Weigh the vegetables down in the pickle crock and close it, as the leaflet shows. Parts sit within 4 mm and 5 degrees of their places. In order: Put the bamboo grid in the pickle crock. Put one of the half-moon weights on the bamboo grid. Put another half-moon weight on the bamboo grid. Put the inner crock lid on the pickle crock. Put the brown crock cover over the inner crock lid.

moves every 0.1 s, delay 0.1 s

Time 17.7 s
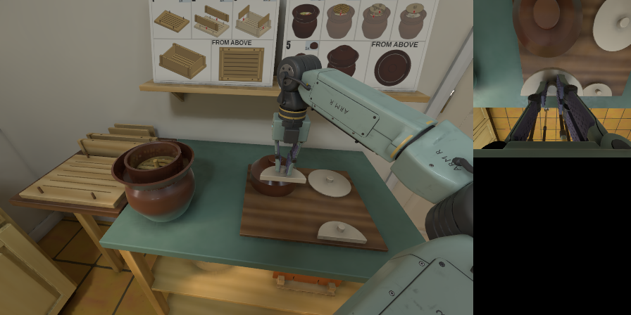C534 R527582363501600500599499488017e565543287

R444474508500501501500
R444475508
R445476508e470495531
R445478508e467499533
R443481508
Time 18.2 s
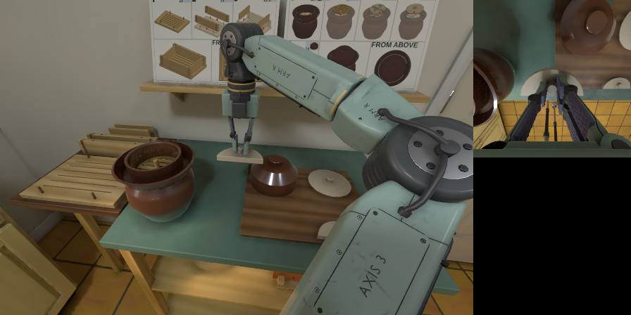C534 R496569367500600500599500487017e548537303

R440482508
R441485508
R440489508
R442493508
R442496508
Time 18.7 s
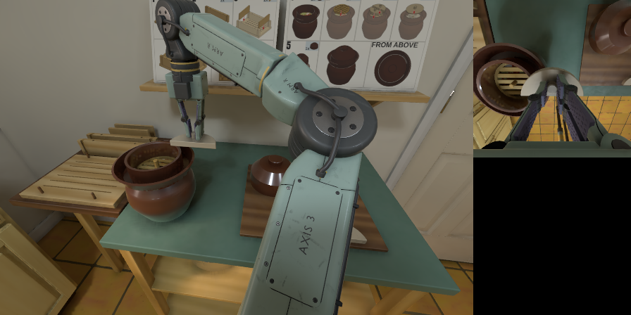C534 R464561371500600499599500487017e522532315

R447499507
R460503505
R475506503
R489507502
R497506502
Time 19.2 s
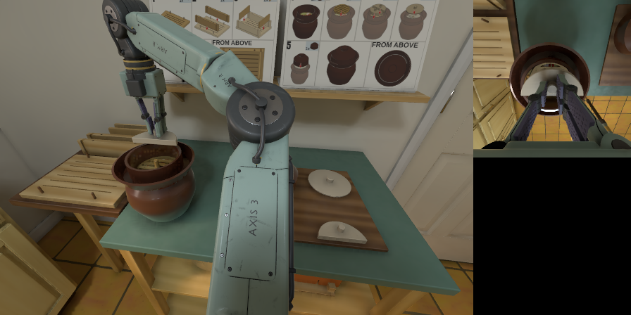C534 R442562374500600500599500487017e507533320

R501505501
R501503500
hold
R500500500
hold
hold
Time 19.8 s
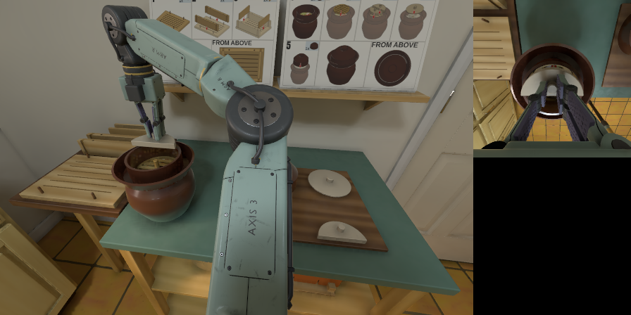C534 R442564374500600500599500487017e508534320

R501504499
R501510498
R501514499
R500517500
R500521500
